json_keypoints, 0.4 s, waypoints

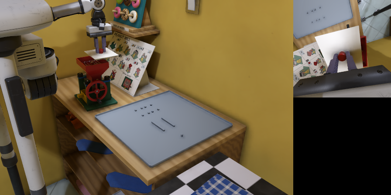R 643 221 288, 1 0 -100, -98 20 -1, 24. Base. Camera -77 -887 693, 61 65 -46, 73 -68 1
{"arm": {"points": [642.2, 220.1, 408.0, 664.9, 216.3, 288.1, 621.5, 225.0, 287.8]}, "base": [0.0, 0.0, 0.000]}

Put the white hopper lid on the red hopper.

{"arm": {"points": [616.9, 265.0, 397.2, 627.3, 263.9, 277.3, 607.7, 267.8, 277.2]}, "base": [0.1, 0.3, 0.001]}
